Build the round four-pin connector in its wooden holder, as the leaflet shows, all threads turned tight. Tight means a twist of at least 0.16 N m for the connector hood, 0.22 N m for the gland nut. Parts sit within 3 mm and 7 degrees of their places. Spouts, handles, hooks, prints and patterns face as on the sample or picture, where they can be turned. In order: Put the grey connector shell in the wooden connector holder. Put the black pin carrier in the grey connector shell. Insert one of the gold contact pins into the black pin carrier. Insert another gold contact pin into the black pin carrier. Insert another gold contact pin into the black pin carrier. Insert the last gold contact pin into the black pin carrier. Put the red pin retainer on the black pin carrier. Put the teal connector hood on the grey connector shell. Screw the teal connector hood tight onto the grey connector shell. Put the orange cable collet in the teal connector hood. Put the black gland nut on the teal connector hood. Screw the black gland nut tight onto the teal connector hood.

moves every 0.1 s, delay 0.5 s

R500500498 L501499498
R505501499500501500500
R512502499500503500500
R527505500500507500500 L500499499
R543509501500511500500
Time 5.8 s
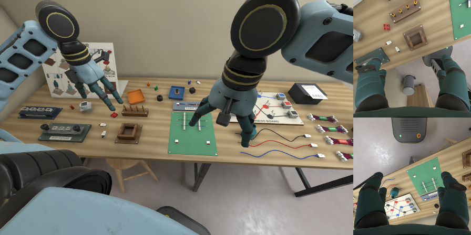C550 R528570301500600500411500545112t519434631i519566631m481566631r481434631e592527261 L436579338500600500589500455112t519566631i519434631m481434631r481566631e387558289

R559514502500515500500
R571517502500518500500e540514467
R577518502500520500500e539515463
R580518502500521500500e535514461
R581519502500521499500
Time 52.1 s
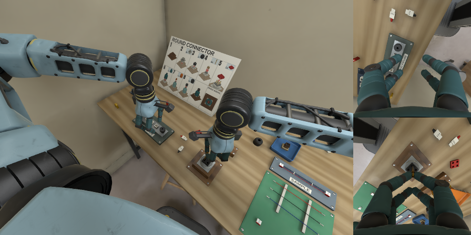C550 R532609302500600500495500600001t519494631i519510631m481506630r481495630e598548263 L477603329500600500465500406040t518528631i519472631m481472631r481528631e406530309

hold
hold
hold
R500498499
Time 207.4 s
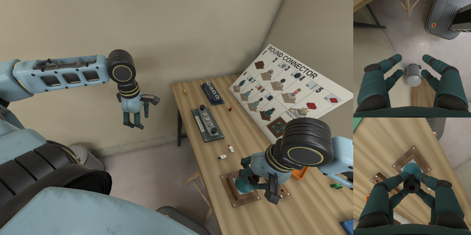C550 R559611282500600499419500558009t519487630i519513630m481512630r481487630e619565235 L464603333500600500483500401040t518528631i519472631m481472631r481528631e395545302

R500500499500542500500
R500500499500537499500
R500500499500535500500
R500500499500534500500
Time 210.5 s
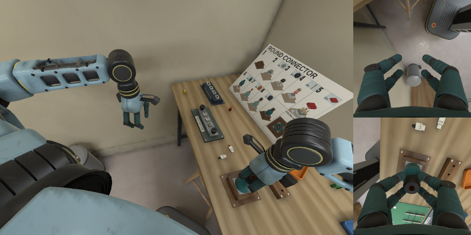C550 R559611282500600500588500548026t519479631i519521631m481521631r481479631e618568235 L464602332500600500483500401040t518528631i519472631m481472631r481528631e395545301

R500487499t500490500i500510500m500510500r500491500
R500475499t500483500i500517500m500516500r500484500
R500465499t500485500e502479506
R501464498i500510500e503474504
R507469495r500495500e505476497
R515476491e507483487
R528476484
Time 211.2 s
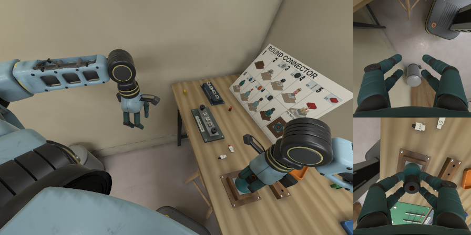C550 R559609282500600500588500548034t519474631i519525631m481525631r481475631e618567235 L464602332500600500483500401040t518528631i519472631m481472631r481528631e395545301

R539473479
R539475478
R532480482
R519488489
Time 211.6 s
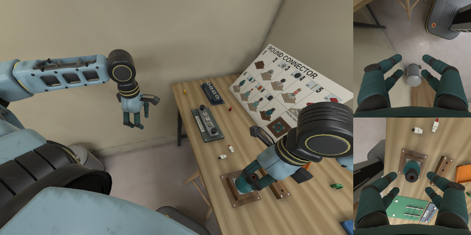C550 R560598282500600500588500548058t519462631i519537631m481537631r481463631e619560235 L464602332500600500483500401040t518528631i519472631m481472631r481528631e395545301

hold
hold
hold
hold
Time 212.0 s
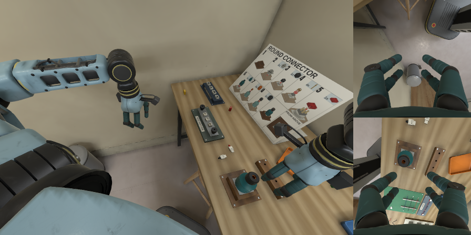C550 R571590276499600500588500548059t519462631i519538631m481538631r481462631e623556222 L464602333500600500483500401040t518528631i519472631m481472631r481528631e394545302

hold
hold
hold
hold
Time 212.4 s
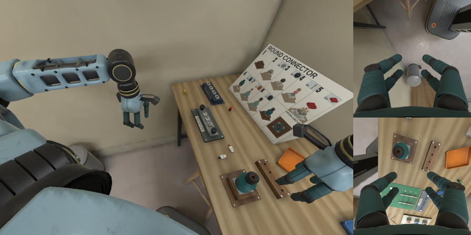C550 R575588274500600500588500548059t519462631i519538631m481538631r481462631e624556220 L464602333500600500483500401040t518528631i519472631m481472631r481528631e395545302

hold
hold
hold
hold
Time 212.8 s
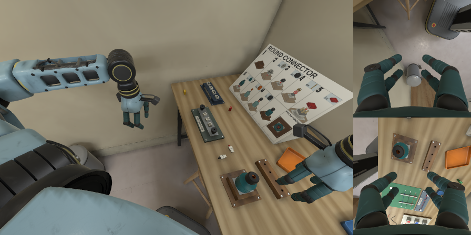C550 R575588274500600500588500548059t519462631i519538631m481538631r481462631e624556220 L464602333500600500483500401040t518528631i519472631m481472631r481528631e395545302

hold
hold
hold
hold
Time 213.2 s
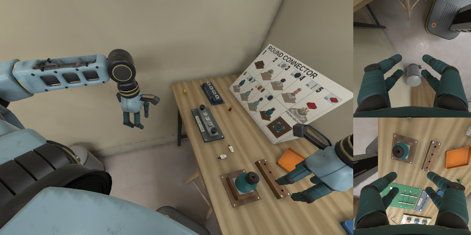C550 R575588274500600500588500548059t519462631i519538631m481538631r481462631e624556220 L464602333500600500483500401040t518528631i519472631m481472631r481528631e395545302

done
